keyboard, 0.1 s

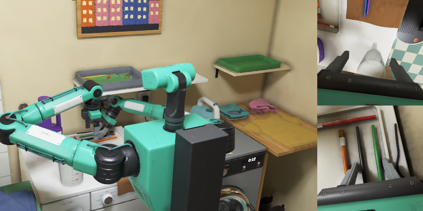R -290 971 1923, -50 83 -24, -47 -3 88, 59. L -264 766 1538, -5 100 8, 47 10 -87, 101. Base. Camera 991, 2 38 93, 100 -5 0

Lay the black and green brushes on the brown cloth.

R> s1 x14
